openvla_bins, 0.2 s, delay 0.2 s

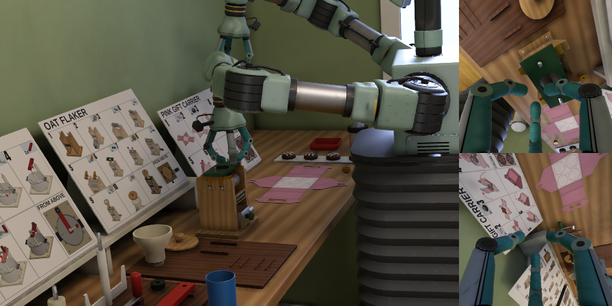R 3 -249 2150, -8 94 32, 22 33 -92, 42, tips 0 -29 147, 25 15 147, -25 15 147. L 5 25 1881, 10 96 25, -92 0 40, 29, tips 0 23 133, 19 -11 132, -19 -11 132. Base. Camera 670, -9 -97 -25

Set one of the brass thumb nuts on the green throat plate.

122 161 119 126 128 122 74 128 128 128 128 128 128 128 128 128 120 122 110 128 127 128 182 128 140 130 137 123 128 119 123 128 128 128 128
